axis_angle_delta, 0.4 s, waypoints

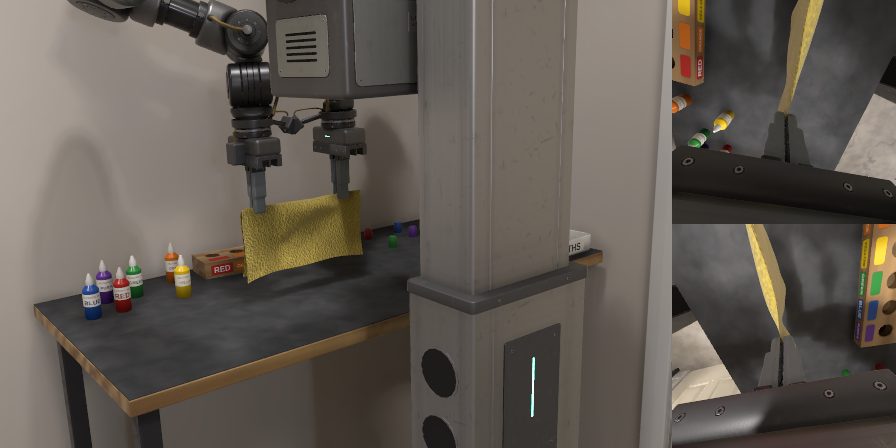R 354 -91 175, 0 0 -100, 100 -3 0, 2. L 358 84 174, 0 0 -100, -100 3 0, 2. Base. Camera -721 668 425, 80 -55 -23, -58 -82 -4

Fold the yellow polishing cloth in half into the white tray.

right gripper: 0.0
left position: 0.0 0.0 0.0; gripper: 0.0
base: 0.0 0.0 -0.8
